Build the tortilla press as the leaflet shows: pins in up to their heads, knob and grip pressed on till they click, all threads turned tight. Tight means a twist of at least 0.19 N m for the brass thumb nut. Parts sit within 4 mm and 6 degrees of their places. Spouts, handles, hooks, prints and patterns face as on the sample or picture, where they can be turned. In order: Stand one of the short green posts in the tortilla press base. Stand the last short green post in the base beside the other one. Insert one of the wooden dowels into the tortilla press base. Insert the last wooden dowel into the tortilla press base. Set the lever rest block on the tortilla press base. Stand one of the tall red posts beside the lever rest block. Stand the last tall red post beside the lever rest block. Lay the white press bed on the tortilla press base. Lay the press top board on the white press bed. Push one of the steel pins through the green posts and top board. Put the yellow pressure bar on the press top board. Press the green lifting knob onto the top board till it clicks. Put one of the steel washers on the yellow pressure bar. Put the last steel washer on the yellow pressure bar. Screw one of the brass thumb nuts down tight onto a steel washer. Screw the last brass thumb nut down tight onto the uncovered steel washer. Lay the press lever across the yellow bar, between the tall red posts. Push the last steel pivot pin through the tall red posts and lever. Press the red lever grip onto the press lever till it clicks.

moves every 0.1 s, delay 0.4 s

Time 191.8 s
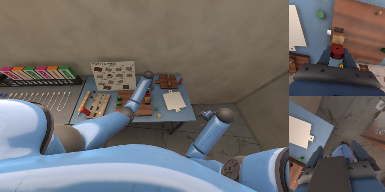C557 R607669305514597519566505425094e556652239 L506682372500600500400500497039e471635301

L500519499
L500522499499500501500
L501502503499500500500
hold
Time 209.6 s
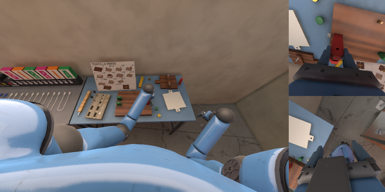C557 R607670305514597519566505425094e556652239 L506683360501597526400502497039e465647280

L499515500
L500516500
L500516499
L499516499
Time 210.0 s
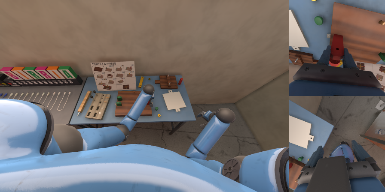C557 R607669305514597520566505425094e556652239 L507686360501597526400501497039e464647280

L499518499
L500519499
L499518500
L499519499
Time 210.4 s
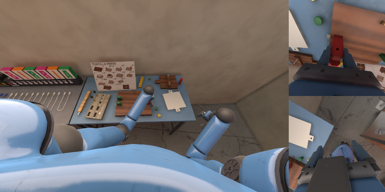C557 R607669305514597520566505425094e556652239 L507687360500597526400501497040e464647280

hold
L501502503499500500500
hold
hold
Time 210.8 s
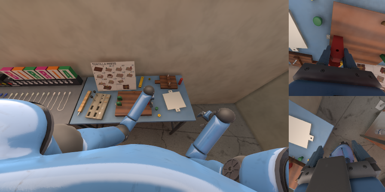C557 R607669305514597520566505425094e556652240 L507689361500596527400501497040e464647280

hold
hold
hold
L500505501
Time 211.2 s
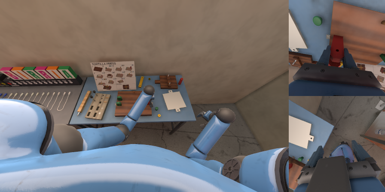C557 R607669304514597519566505425094e556652238 L507688360500597525400500497040e464647279

L500508501
L501512501
L501515501
L501518501
L500521501
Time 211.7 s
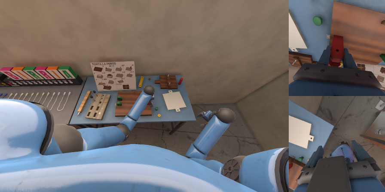C557 R607669305514597519566505425094e556652239 L507688360500597526400500497040e464647279

hold
L500522500
hold
hold
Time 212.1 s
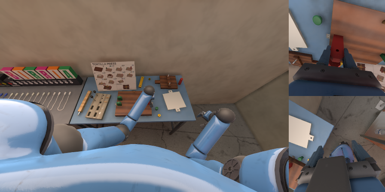C557 R607669305514597520566505425094e556652240 L507689362500596528400501497040e465647281

L500512500
L500504500
L501502500
hold
hold
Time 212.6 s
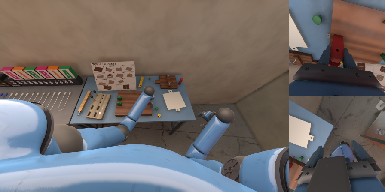C557 R607669305514597520566505425094e556652240 L507689362500596529400501497040e465647280

hold
L500502498502500499500
L500501496505500499510
hold
